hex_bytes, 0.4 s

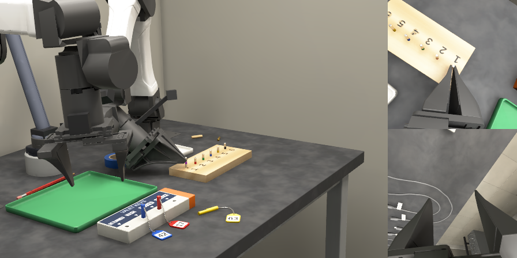R -159 338 938, 7 99 -9, 100 -7 2, 75. L -41 454 1366, 70 70 -13, -18 0 -98, 4. Camera 495, -1 27 96, 100 3 0

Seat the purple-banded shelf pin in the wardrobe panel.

8008008008008008000008037FE82381C82B80EFFF
